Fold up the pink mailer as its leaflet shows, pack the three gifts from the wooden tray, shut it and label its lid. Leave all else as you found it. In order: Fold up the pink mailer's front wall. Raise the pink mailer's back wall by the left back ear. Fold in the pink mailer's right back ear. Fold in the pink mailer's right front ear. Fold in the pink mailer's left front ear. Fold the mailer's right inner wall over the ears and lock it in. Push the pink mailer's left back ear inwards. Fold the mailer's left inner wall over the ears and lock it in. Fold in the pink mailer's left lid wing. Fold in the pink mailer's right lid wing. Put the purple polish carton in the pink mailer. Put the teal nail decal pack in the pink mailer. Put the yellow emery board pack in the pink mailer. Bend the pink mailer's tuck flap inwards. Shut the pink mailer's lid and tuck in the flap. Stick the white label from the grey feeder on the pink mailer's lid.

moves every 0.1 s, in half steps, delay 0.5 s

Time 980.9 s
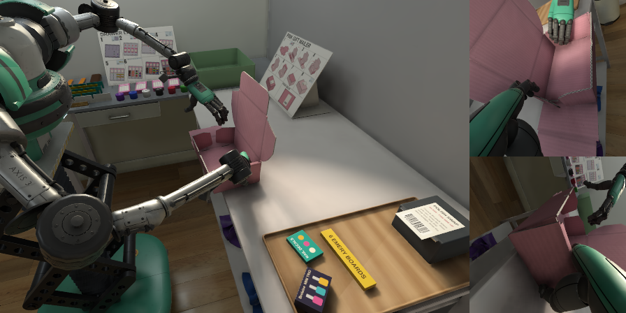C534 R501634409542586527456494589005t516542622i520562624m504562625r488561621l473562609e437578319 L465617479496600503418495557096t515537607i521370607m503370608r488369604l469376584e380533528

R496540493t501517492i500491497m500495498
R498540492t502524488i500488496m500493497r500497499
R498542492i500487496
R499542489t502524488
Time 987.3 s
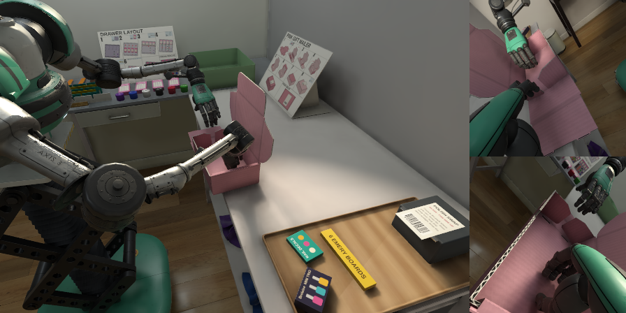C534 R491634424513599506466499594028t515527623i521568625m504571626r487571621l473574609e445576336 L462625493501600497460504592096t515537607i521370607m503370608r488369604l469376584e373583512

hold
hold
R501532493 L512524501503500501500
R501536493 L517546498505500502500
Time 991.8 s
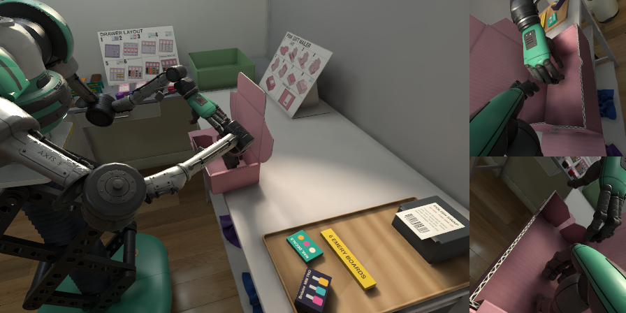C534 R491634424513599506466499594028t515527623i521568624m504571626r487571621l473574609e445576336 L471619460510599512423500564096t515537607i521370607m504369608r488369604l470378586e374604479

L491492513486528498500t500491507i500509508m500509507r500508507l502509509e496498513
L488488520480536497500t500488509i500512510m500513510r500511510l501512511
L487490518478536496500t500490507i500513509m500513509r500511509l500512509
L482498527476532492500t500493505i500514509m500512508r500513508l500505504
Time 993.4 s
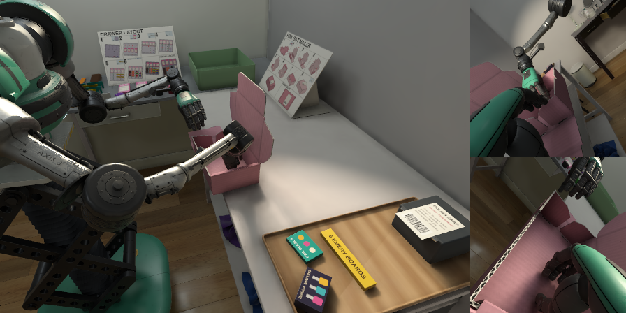C534 R491634424513599506466499594028t515527623i521568624m504571626r487571621l473574609e445576336 L453623475527588462467546583096t515516621i521396624m504394625r488393621l472395602e360604485

L497618504489502492500t500505499
L524614508490502494500
L543600514494500496500
L572564526499500498500
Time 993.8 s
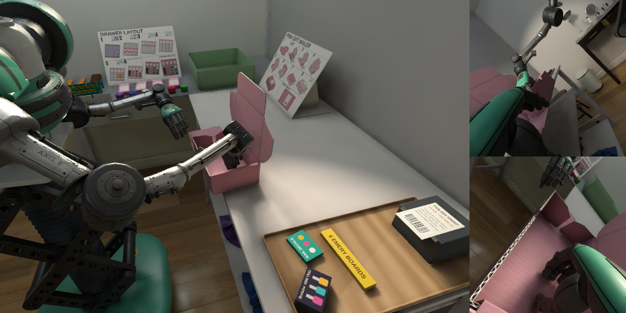C534 R491634424513599506466499594028t515527623i521568624m504571626r487571621l473574609e445576336 L436636480535582455469555577088t515502625i521401626m504397626r488393621l472395602e345605479

L590530531
L569508526
L530504510
hold
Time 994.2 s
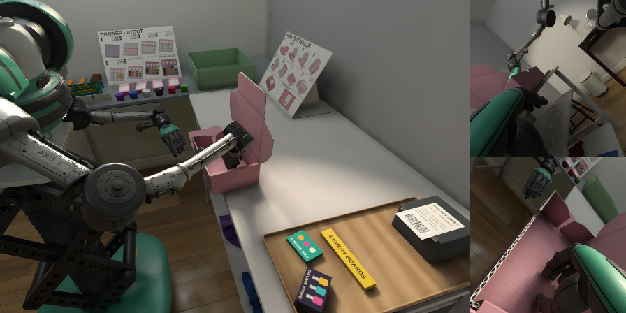C534 R491634424513599506466499594028t515527623i521568624m504571626r487571621l473574609e445576336 L434661481541575448474564572096t515513623i521397625m504394625r488393621l472395602e356606481

hold
hold
hold
L504470500t500498501i500502501m500503500r500504501l500502501
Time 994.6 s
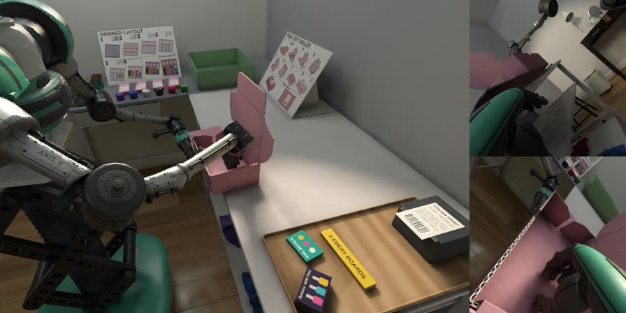C534 R491634424513599506466499594028t515526623i521568624m504571626r487571621l473574609e445576336 L447666486542575448475564572096t515512623i521397625m504394625r488393621l472395602e372602487

L505438497t500493502i500508501m500508500r500510501l500506503
L504418496t500489501i500511500m500512500r500513500l500507504
L504420496497500499500t500488501i500510500m500512500r500511500
L515426503492500493500t500490500i500509499m500512500r500511500
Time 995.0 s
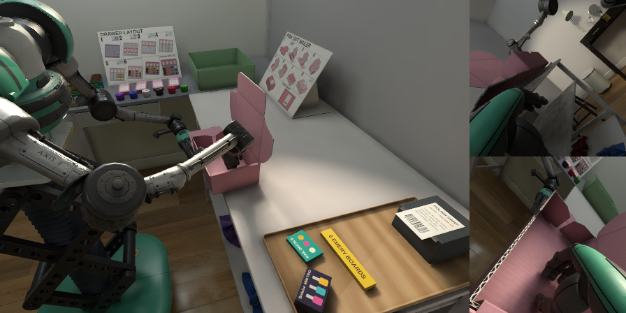C534 R491634424513599506466499594028t515526623i521568624m504571626r487571621l473574609e445576336 L447666486542575449474564572096t515512623i521396625m504394625r488393621l472395602e372602486

L529434508487498488500i500511500m500512500r500512500l501505502
L534436501483500493500t500496499i500510500m500510500r500511500l501510503
L533434486479502504500t500491500i500505500m500505500r500505500l500510502
L532434475478504509500t500498500i500501500m500501500r500503500l500509501
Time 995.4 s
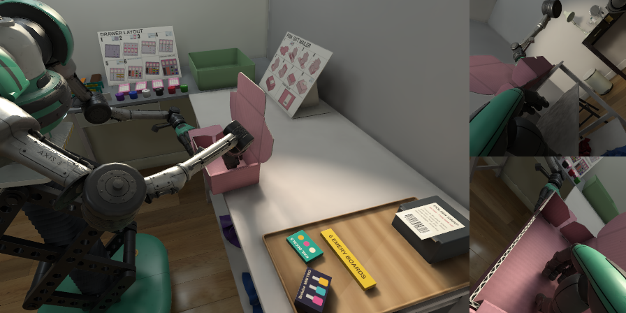C534 R491634424513599506466499594028t515526623i521568624m504571626r487571621l473574609e445576336 L447656485542575449474564573088t515507624i521405626m504402625r488403622l472401605e365604484

L535434471478504509500t501488499i500506499m500503499l500506500
L539442467480504505500t501477497i500514498m500507498l500503500
L545448461483504502500t502471494i500516497m500508498
L551456459487506500500t500505501i500494501m500496501e529494499
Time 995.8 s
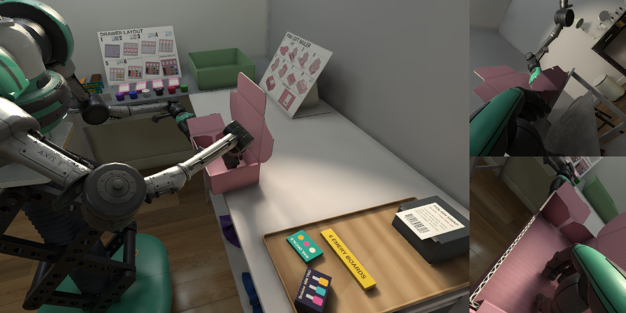C534 R491634424513599506466499594028t515526623i521568624m504571626r487571621l473574609e445576336 L452640485545568443477571567061t515495625i521419626m504420626r488419622l473411609e365604483

L554462457488508499500t499515502m499491502e532490506
L558476455495510503500m499490502
L563486452501512506500m499493501
L566490449506514508500m500499500
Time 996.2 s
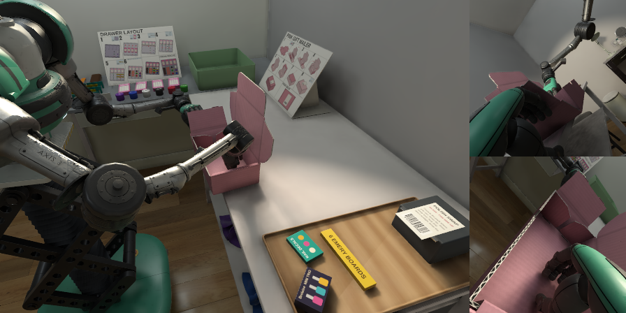C534 R491634424513599506466499594028t515526623i521568624m504571626r487571621l473574609e445576336 L457628480541562433475578558041t515481624i521426625m504424624r488420622l473418609e369604482

L564492450509514509500i500498500m500502500e558472513
L547496460517506507500i500496500e526482516
L526500476526498507500i500495500
L511502486531492504500i500498500m500501500
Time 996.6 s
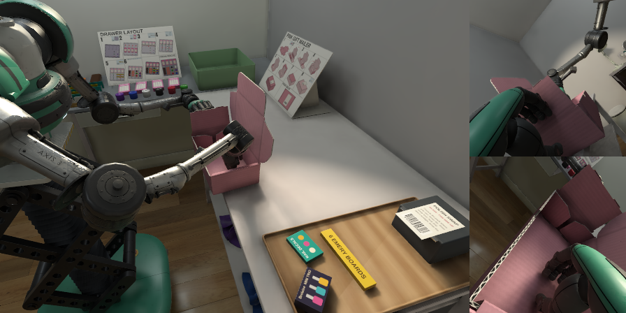C534 R491634424513599506466499594028t515526623i521568624m504571626r487571621l473574609e445576336 L467620471537557427478582553047t515484624i521423625m504420625r488420622l473418609e376602482

L508504489533492503500i500501500
L511506490533492503500
L511504490531494504500
L510506493531494504500
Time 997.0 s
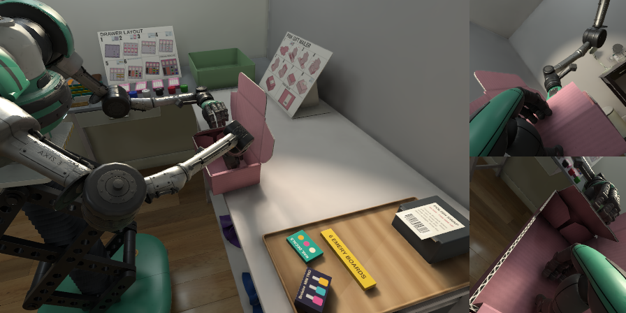C534 R492635424513599506466499594029t515525624i521567624m504571626r487571621l473574609e445576336 L478618462528564428479577560050t515485624i521421625m504420625r488420622l473418609e387597484

L510506493533494503500
L509508491533494503500
L509510491533496503500
L509512491533496503500
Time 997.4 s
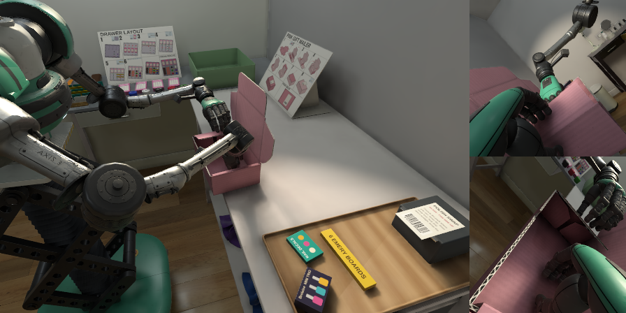C534 R491635424513599506466499594029t515525624i521567624m504571626r487571621l473574609e445576336 L479618460529578445474562574050t515485624i521420625m504421625r488420622l473418609e383598485

L510512493533498503500
L509520495533498503500
L508530498533500503500
L504540500530502501500
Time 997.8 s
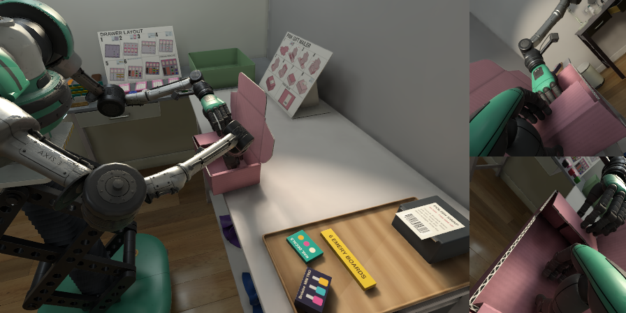C534 R491635424513599506466499594029t515525624i521567624m504571626r487571621l473574609e445576336 L480619459529590468469541586050t515485624i521421625m504421625r488420622l473418609e381598488

L504542503523504497500i500501501
L502532504
L502516504506502499500
L504506503i500503500
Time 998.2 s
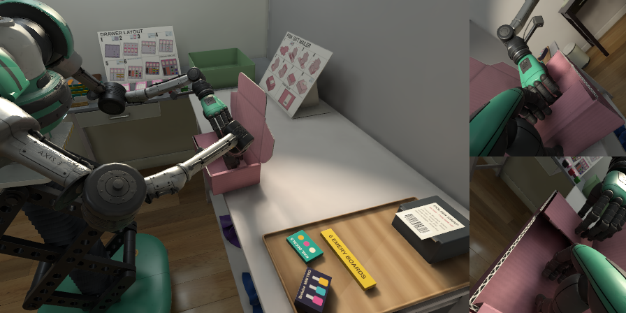C534 R491635424513599506466499594029t515526624i521567624m504571626r487571621l473574609e445576336 L481622458527595487467522592050t515485624i521420625m504421625r488420622l473418609e382597489

hold
hold
L507510505498502501500t500498500m500502500r500502500l500502500
L510516506t500495500i500501499m500505500r500505500l500506500
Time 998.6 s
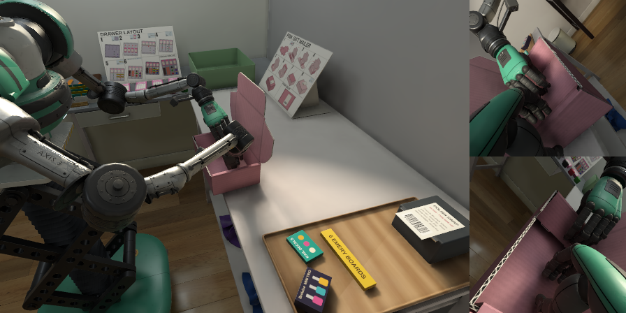C534 R491635424513599506466499594029t515526624i521567624m504571626r487571621l473574609e445576336 L481628459528596502469507595050t515485624i521419626m504421625r488420622l473418609e382597490

L511520508501504502500m500505500
L510518506504504503500t500496500m500501500r500505500l500505500
L508514507504504504500t500496500m500499500r500505500l500505500
L505512506504504504500r500505500l500505500
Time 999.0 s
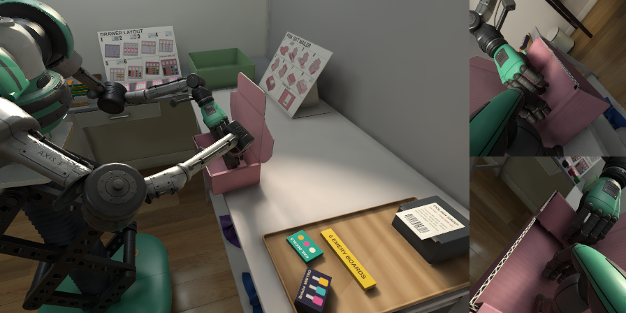C534 R492635424513599506466499594029t515526624i521567624m504571626r487571621l473574609e445576336 L481628459529596503469506595050t515485624i521420626m504421625r488420622l473418609e382597490

L505512506506504504500t500497500i500500501r500505500l500505500
L504512504t500497500r499500500l500505500
L504508504504502503500t500497500r500499500l500505500
L503506505t500497500l500505500
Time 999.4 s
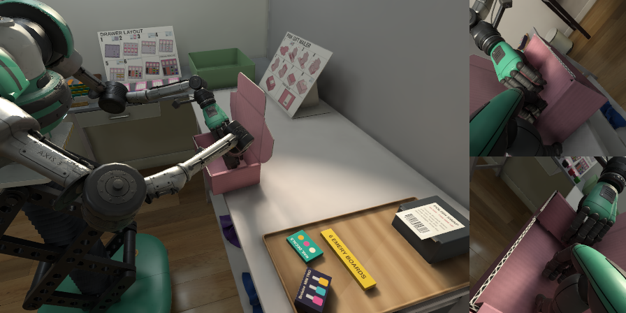C534 R492635424513599506466499594029t515526624i521567624m504571626r487571621l473574609e445576336 L482631460528596503472506596043t515480624i521420625m504424625r488427622l473425609e384596490

L504504507t500497500i500500499l500505500
L502504508498500501500t500497500l500505500
Lt500497500l500505500
L501502506t500497500l500499500
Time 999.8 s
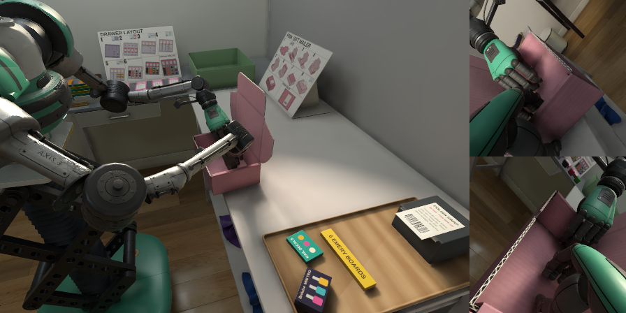C534 R492635424513599506466499594029t515526624i521567624m504571626r487571621l473574609e445576336 L482632461526596505474502597041t515477624i521420626m504423625r488429622l472431609e385595490

L502502508500500500500t500497500l501499500
Lt500497500
L504502507498500501500t499497500
L503502505
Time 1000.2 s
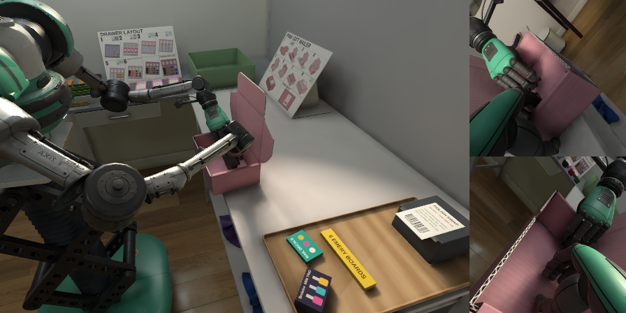C534 R492635424513599506466499594029t515526624i521567624m504571626r487571621l473574609e445576336 L482633462526596505475502597037t515473624i521419625m504423625r488428622l472436609e385595490

L502502508t500498500
Lt500497500
L503502505497502499500
L502502508499502498500t500497500
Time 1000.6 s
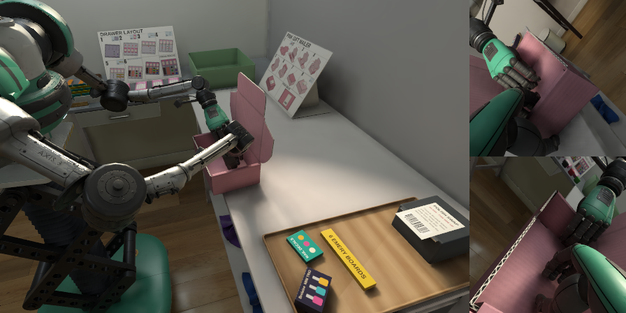C534 R492635424513599506466499594029t515526624i521567624m504571626r487571621l473574609e445576336 L481633463526596505475502597034t516470624i521419625m504423625r488427622l472435610e385595491

L501504506500500491500
L500504504501498484500t500501500r500500499l500496500
L499504503501498479500t501495498i500505500m500503499l500491499
L499504503503498479500t502484493i500511499m500506498r500501499
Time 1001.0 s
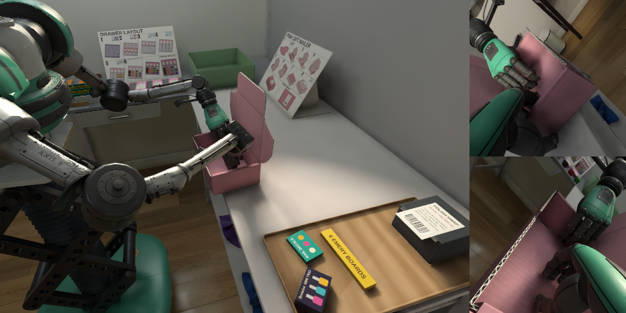C534 R492635424513599506466499594029t515526624i521567624m504571626r487571621l473574609e445576336 L481633464526597504475502597031t515467624i521419625m504422626r488427622l472434610e384595491

L501504502502498486500t503474488i500517498m501509498r500504499
Lt503477489i500518498m501510498
Li500517497r500504499
Lm500508498r500504500l500503500
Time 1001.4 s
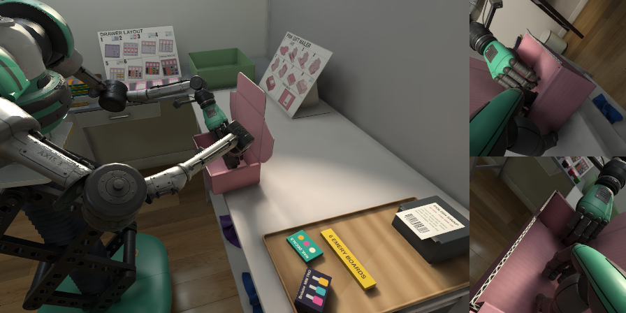C534 R492635424513599506466499594028t514526624i521568624m504571626r487571621l473574609e445576336 L481633464531595504477504597029t515464624i521419625m504422626r488426622l472433610e382596492

Lt502482492i499511498r500502500l500502500
Lt503480490i499510498r500502500l500503500
Lr500500501
Lt503479489i500510498m500505499r500502500l500502500
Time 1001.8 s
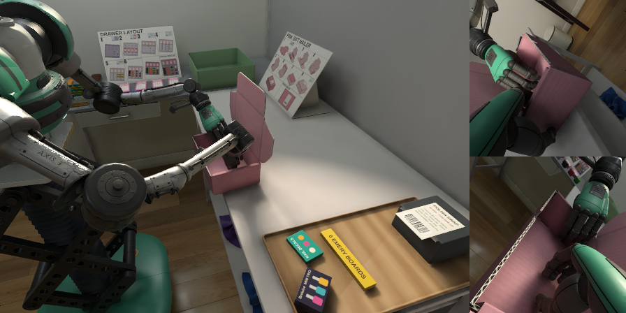C534 R491635424513599506466499594028t514526624i521567624m504571626r487571621l473574609e445576336 L480633464541591505476505597018t516457621i521423625m504425625r488428621l472425609e377598492

L505500497497500499500r500503500l500502500
L505500497493500499500r500502500
L504498498491500500500m500505499l500502500
L504496498491500500500i499510498
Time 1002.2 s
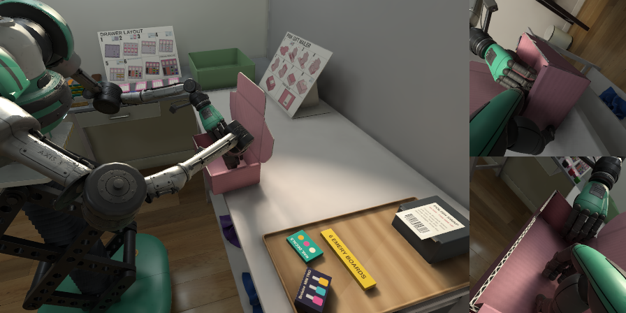C534 R491635424513599506466499594029t514526624i521567624m504571626r487571621l473574609e445576336 L480633465540591505476505597009t516454621i521429624m504430624r488431621l472428609e377598492

L505496497489500501500t503480490m500504499r500502499
L505494497489500501500m500504499
L504494500489500501500r500503499l500501500
L504494500490500498500t503479489i500508498m500505499l500502500
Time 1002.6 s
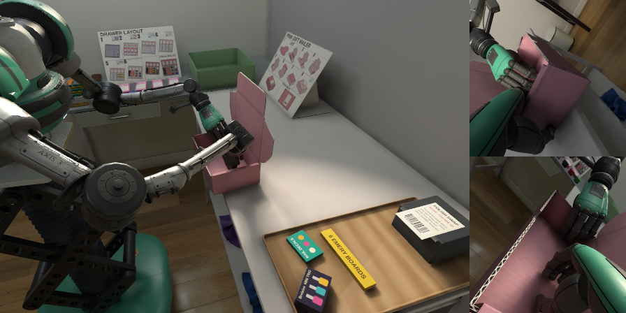C534 R491635424513599506466499594029t514526624i521567624m504571626r487571621l473574609e445576336 L480633465541591502476508597005t516452620i521432624m504432624r488433621l472430609e376598492

L504494500t503478489
L503494501i500508498
L503494501496502500500t503477488
hold
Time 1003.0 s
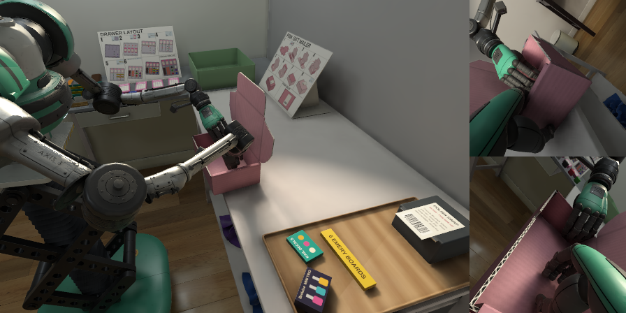C534 R491635424513599506466499594029t514526624i521567624m504571626r487571621l473574609e445576336 L480633465540592498475513596004t516452621i521433624m504433624r488433621l472431609e376598492

hold
L504502498507500492500t503476487i499509498m500505498
L502508495516500483500
L499514494518500478500
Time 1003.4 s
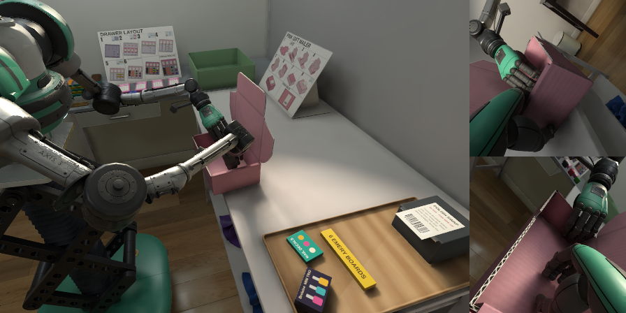C534 R492635424513599506466499594028t514526624i521567624m504571626r487571621l473574609e445576336 L480633465540591496475515596004t516453622i521433624m504434625r487433621l472432609e376598492

L499518494512500480500
L500518496507502487500
hold
L503516496500502500500
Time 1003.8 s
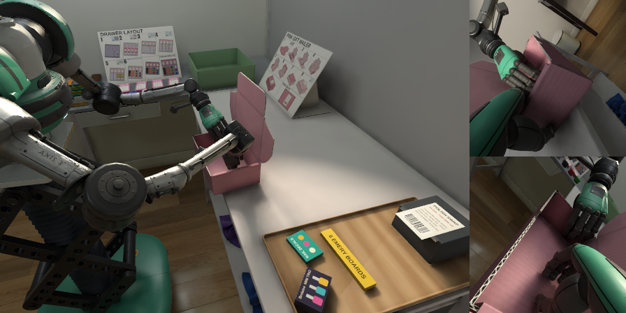C534 R492635424513599506466499594029t515526624i521567624m504571626r487571621l473574609e445576336 L480633465543590499476512596004t517452622i521433624m504434624r487433621l472432609e376598492

hold
hold
R500528491 L503514496500502500500
R500518491 L503512496499502503500
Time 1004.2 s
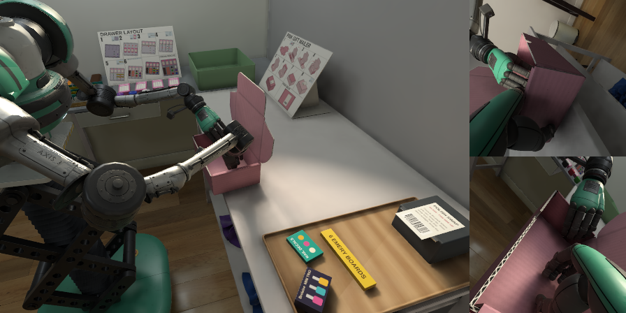C534 R492635424513599506466499594029t514526624i521567624m504571626r487571621l473574609e445576336 L480633465553584507476507597004t517452622i520433624m504434624r487434621l472432609e371600491

R498510492 L503510496500502504500t502477487l500501500
R498500492 L504508498500500504500
R493486490497500499500 L502504499498500505500
R489476488e503484479 L499502503498500505500
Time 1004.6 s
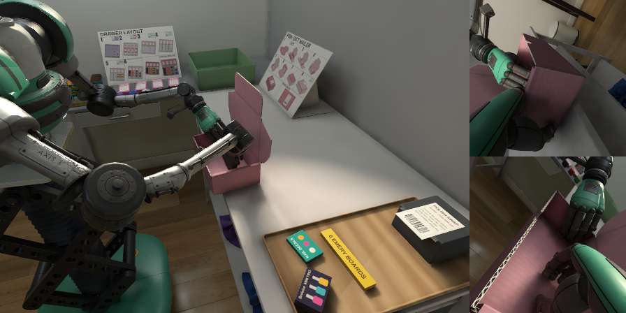C534 R491635424513599506466499594029t514526624i520567624m504571626r487571621l473574609e445576336 L480633465553585506476507597004t517452622i520433624m504434624r487434621l472432609e371600492

R484478495497504499500t500498500i500502500e501486479 L496502506499504503500
R479488504499508498500 L495502512500508500500t502478488i501511497m500507498l500502500
R476498510500510500500t500499500 L494504514500510500500
R479500511500510500500 L494502514498510501500
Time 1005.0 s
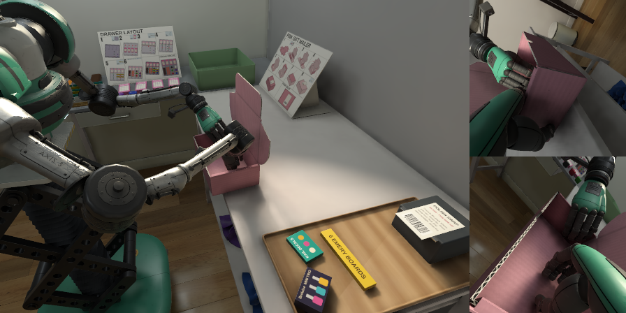C534 R491634423512599505466500594031t515524624i521569625m504571626r487571621l473574609e445576335 L481633465550586506476507597004t516452622i520433624m504433625r487433621l472432609e372599492

L496502509498508501500
R495502503
hold
Lt500485493i500507499m501504499l501500500
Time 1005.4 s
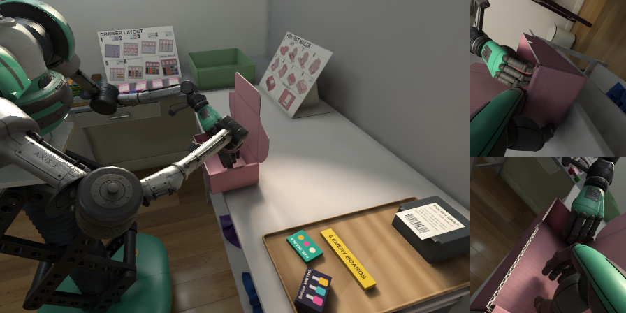C534 R488631422514599503469501595034t515522624i521571625m504571626r487571621l473574609e445574331 L480633466549587504480507598004t516451622i521433624m503433625r487433621l472433609e373599492

R500500500 Lt500487494i500506499r501502500
Lt500485493
Lt501482491i500509498m500505498l499501500
R502502499 Lt501479489i499510497m500506498r500503499
Lt501478489i499511497m500507498
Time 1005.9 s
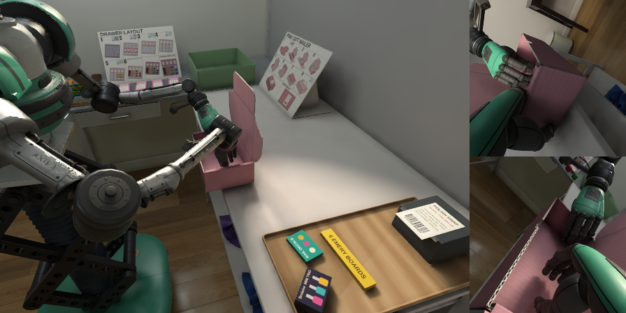C534 R486631423514599502473502596034t515522624i521572625m504571626r487571621l473574609e444575330 L480633467549587501484508598004t516452622i521433625m503433625r487434621l472434609e373598494

R502502499 Ll500502500
Ll501502500
hold
hold
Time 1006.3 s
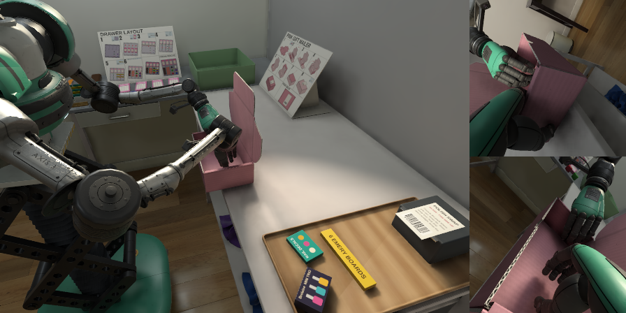C534 R486631423514599502473502596034t515522624i521572625m504571626r487571621l473574609e444575330 L480633467549587501484508598004t516452622i521432625m504433625r488433621l472433609e373598494

Lt501481490i500510498l500501500 B502497500
B509489500
B518478500
Lt500485493i500507498m501505499r500502500 B527467500
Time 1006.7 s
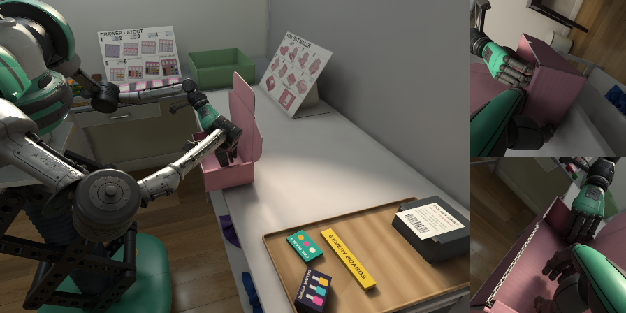C534 R486631423513599502473502596034t515522624i521572625m504571626r487571621l473574609e444575330 L480633467549587501484508598004t516451622i520433625m504433625r488434621l472434609e373598494

Lt500488494i500506498m501504498 B533460500
Lt500489495i500505498 B536457500
Lt500486493i500506498 B534459501
Lt501482491i500508498m500505498r500503499 B528465501
Lt501479489i500510497m500507498 B520475500
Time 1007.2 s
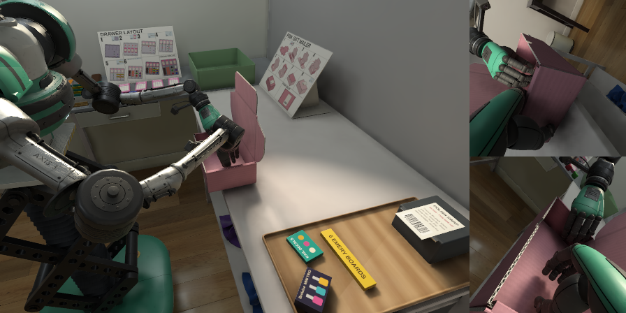C534 R489630421514599502473502596034t515522624i521572625m504571626r487571621l473574609e448575327 L483633465549587501484508598004t516452622i520432625m504433625r488434621l472434609e377598491

Lt502478488i500511497r500504499 B511487500
hold
hold
Lt501479489
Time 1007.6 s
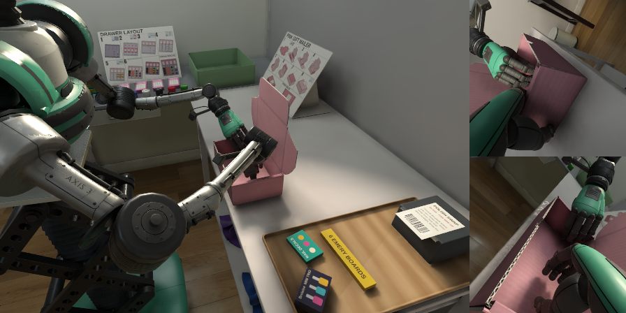C534 R508631408513599502473501596034t515522624i521572625m504571626r487571621l473574609e466575315 L502633452549587501484508598004t516452622i520432624m504433625r488434621l472434609e395598479

hold
Lt501482491i500509498m500506498r501503499
Lt501479489i500511497
hold
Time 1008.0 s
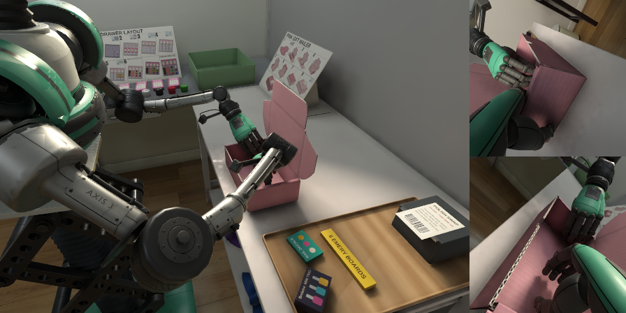C534 R515631403513599502472501596034t515522624i521572625m504571626r487571621l473574609e473575310 L509633447549587501484508598004t516451622i521432624m504433625r487434621l472434609e402598474

hold
R504508503502498499500 L499498498t501486494i500507499m500504499r500502500
R509516504 L501498497t500497499i500502500m500501500r500501500
R509522504503498501500 L502498495t500501500i500499500m500499500r500499500l500499500
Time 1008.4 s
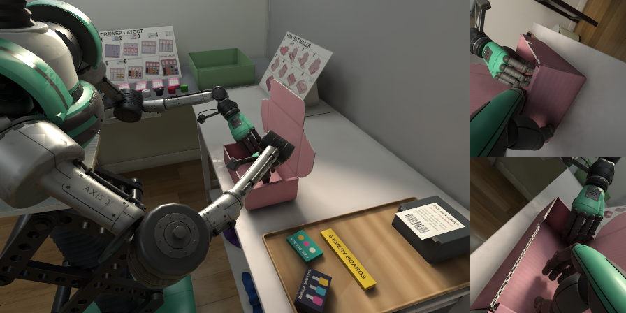C534 R514631403513599502472501596034t515522624i521572625m504571626r487571621l473574609e473575310 L508633448549587501484508598004t516451622i521432624m504433625r487434621l472434609e402598474

R506522504 L503498496t500501500i500499500m500499500r500498500l500498500
R503524501 L502498495t500501500i500498500m500498500r500498500l500497500
R501530497 L502494495501498497500t500501499i500497500m500497500r500497500l500497500
L496480493504490489500t500510500i500493500m500493500r500494500l500494500
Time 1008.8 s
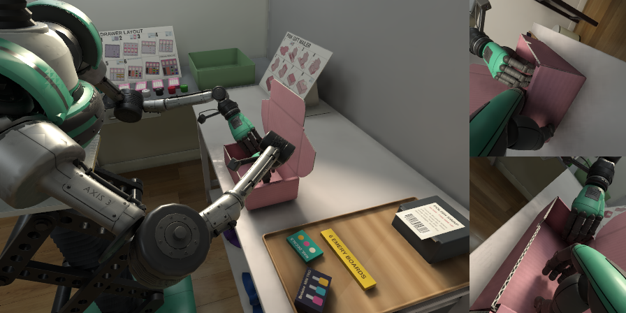C534 R515632404514599503472501596034t515522624i521572625m504571626r487571621l473574609e473575310 L508633447549587501484508598004t516452622i521432625m503433625r488434621l472434609e402598474

L491462491506482481500t499522500i500492500m500493500r500493500l500494500
Rt501502500i500503501 L482434491503484485500t499523500m500496500r500496500l500497500
L474416493499490494500t500513501i500499500m501500500r499500500
R503530496 L476420505490496503500t500503501i500502500m501503500r500503500
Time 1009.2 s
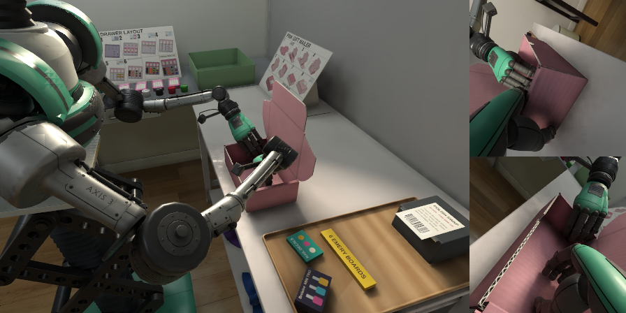C534 R516634405513599505471499596034t515522624i521570625m504571626r487571621l473574609e473576313 L508633447549587501484508598009t516455623i521430625m503432625r488432622l472432609e402598473

Ri500504501 L480442519481496507500i500504500m500504500
L489466537473496509500i500504500m500503500e495496507
Rt502503501i500504502 L495486547465494511500i500504500
Ri500505502 L499496552462492513500
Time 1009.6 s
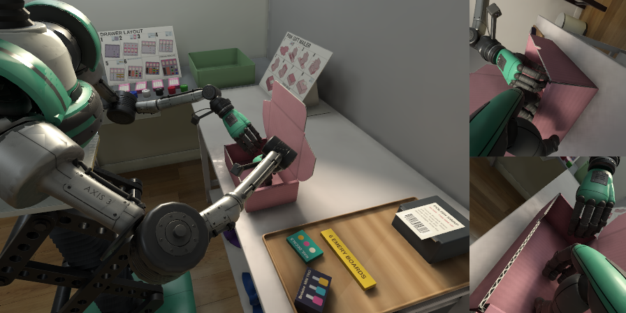C534 R516634405514599505471499596034t514521624i521570625m504571626r487571621l473574609e473577313 L506625445556582509476507597036t515474623i521422625m503424625r488425622l472426610e395599474

L499500552461492511500
Rt502503500 L498500553462492510500
Ri500506501 L498500553462492510500
L498498553462492510500
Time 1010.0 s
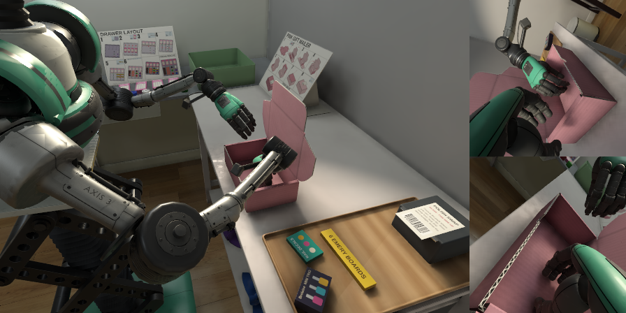C534 R516634405514599505471499596034t514521624i521570625m504571626r487571621l473574609e473577313 L501612448554584501472516595036t515478624i521426625m504428625r488428622l472426610e393597477

Ri500507501 L501498551462492510500
L519500551462494510500
Rt502503499 L541502549462498508500
R501532497 L572504549462500504500
